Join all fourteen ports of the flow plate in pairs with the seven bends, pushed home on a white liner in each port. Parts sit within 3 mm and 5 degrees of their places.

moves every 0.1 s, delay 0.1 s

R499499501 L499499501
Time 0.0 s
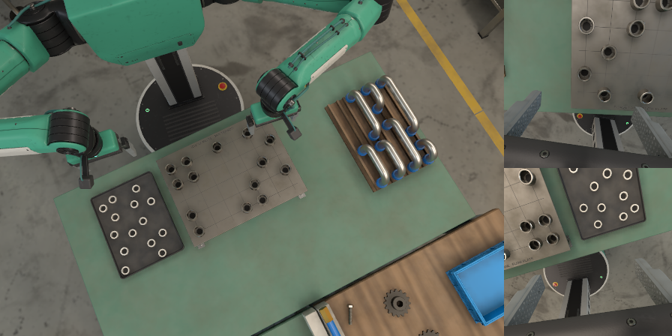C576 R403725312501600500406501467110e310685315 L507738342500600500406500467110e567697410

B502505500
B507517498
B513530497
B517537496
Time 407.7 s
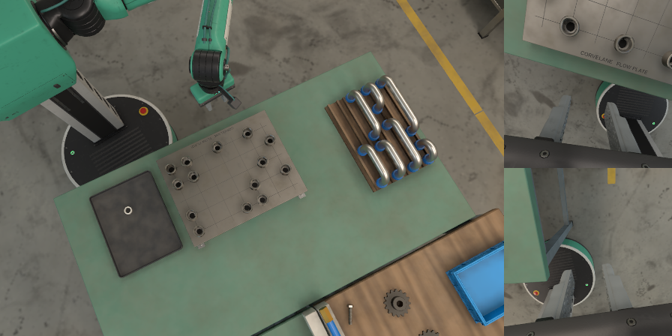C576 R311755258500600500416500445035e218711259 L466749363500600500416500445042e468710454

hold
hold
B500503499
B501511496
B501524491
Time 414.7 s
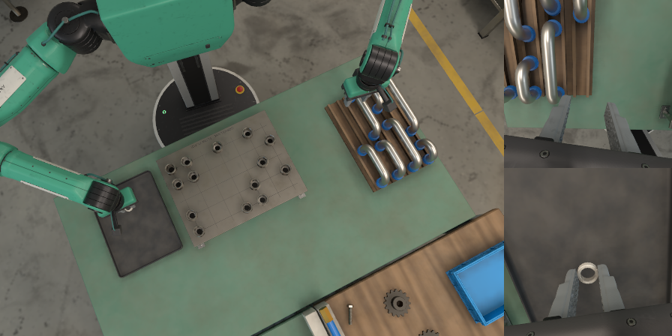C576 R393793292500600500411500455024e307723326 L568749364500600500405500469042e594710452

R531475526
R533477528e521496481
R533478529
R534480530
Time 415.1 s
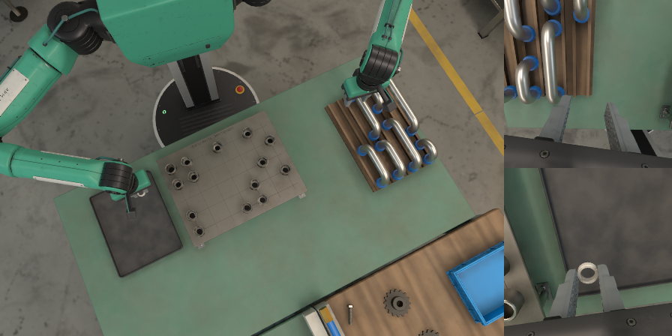C576 R407782303499600500411499455024e314722320 L568749364500600500405500469042e594710452

R534482529
R534489529
R532496527
R523501520
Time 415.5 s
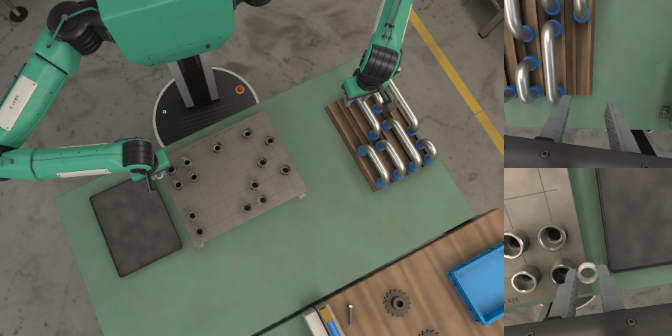C576 R422776316499600500411499455024e327722311 L568749364500600500405500469042e594710452

R514502513500500499500
R505502507
hold
hold
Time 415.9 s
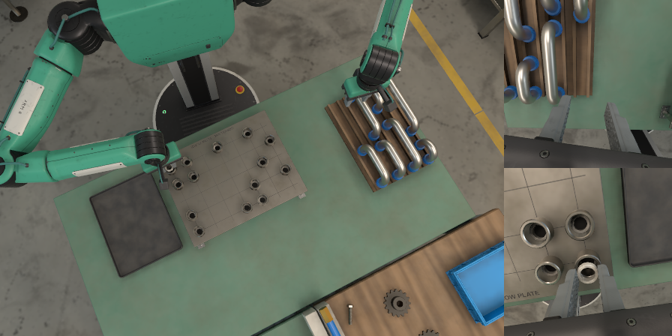C576 R427777320500600500411500455024e335724307 L569749364500600500405500469042e594710452

hold
R500504500 L504503497
R500508500 L510507492500499500500
R499509501 L519513484499497500500
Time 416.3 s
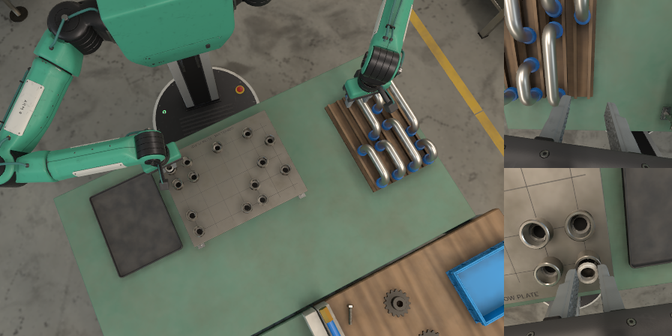C576 R427779320500600500411500455024e335725308 L570751363500600500405500469042e595710452

R499507501 L528518477499496500500
L533521474500495500500
R500501500500500500511 L534522473500495499500
L534523473500496499500
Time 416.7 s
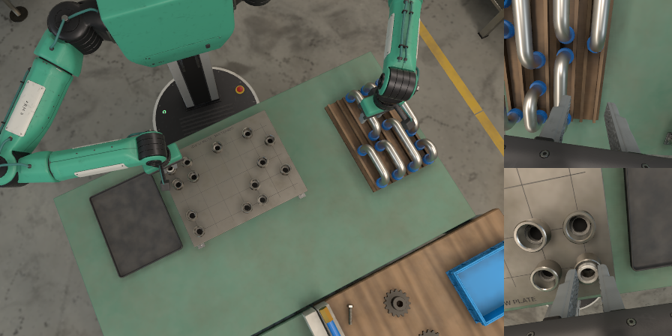C576 R427781320500600500411500455025e335726308 L583759353499600500407499463042e595713446

R498499500 L534523473500495499500
R495492500 L533522474499495499500
R490486499 L530519475499496499500
R478483494500501500500 L522514482
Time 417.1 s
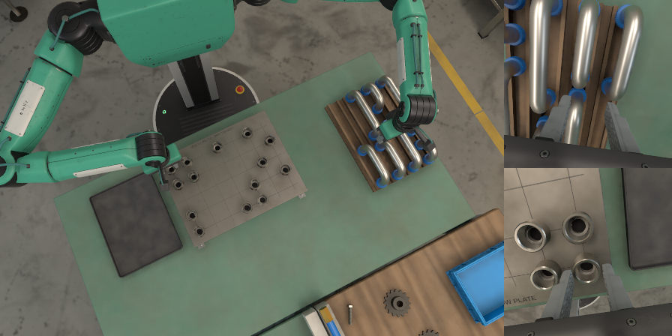C576 R426779320500600500411500455035e335726308 L598769341499600500410499457042e596717435

R464483488500502500500e463485518 L514509489499498499500
R454485486500503500500e454484526 L505502495
R450487485500504500500e454486531
R449488485500504500500
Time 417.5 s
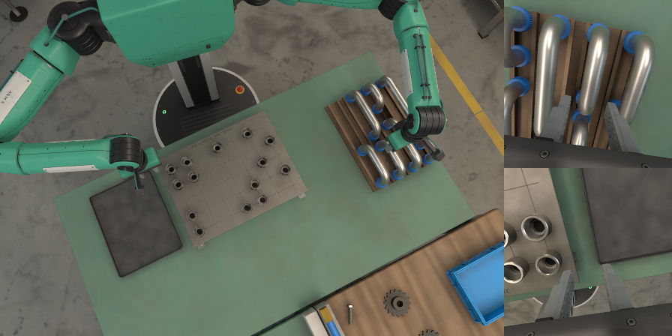C576 R411773314500600500409500458035e320720315 L604773337500600500411500455042e595719430

R450488484500503500500
R450488483500503500500 L500499500
R450489483500504501500
R450488484500504501500
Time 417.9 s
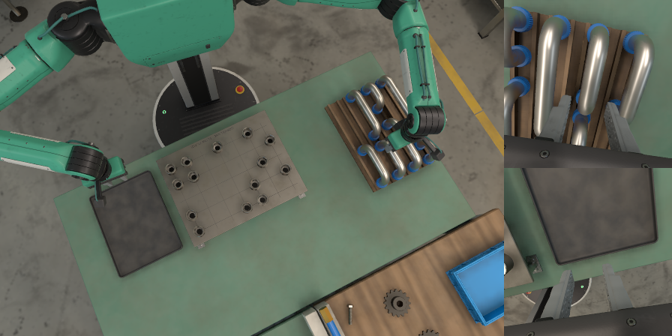C576 R389768307501600500407501463035e301715332 L604773337500600500411500455042e595719430

R450488484500503500500
R451489485500503500500
R455490486500503500500
R466492489500502501500
